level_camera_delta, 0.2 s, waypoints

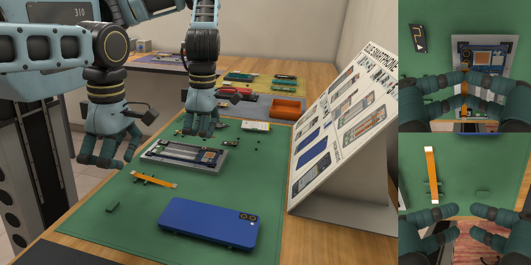R -151 284 452, 0 100 0, -31 0 -95, 12, tips 19 -14 109, 19 14 109, -19 14 109, -19 -14 109. L 11 305 618, 1 100 1, -32 1 -95, 0, tips 19 7 108, 19 -8 108, -19 -8 108, -19 7 108. Base. Camera 349, 1 42 91, 100 -2 0

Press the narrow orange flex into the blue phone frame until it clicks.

R500500500500500500501t500500500i500500500m500500500r500500500 L469513483500500501500t500498498i500504497m500504497r500496497
